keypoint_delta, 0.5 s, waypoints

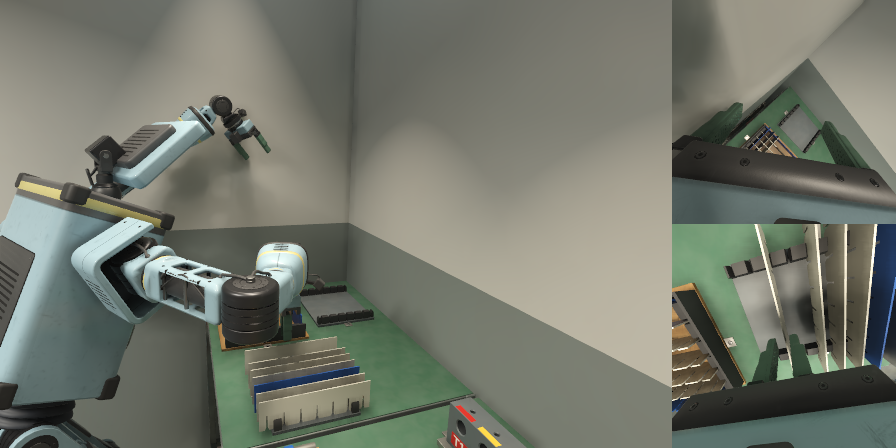R -115 482 925, 0 100 0, 35 0 -94, 17. L -299 40 1484, 51 77 38, 79 -25 -56, 110. Base. Camera 580, 1 20 98, 100 -3 0

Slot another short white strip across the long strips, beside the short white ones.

R500542501501501499501501499 L500500500 B500500500
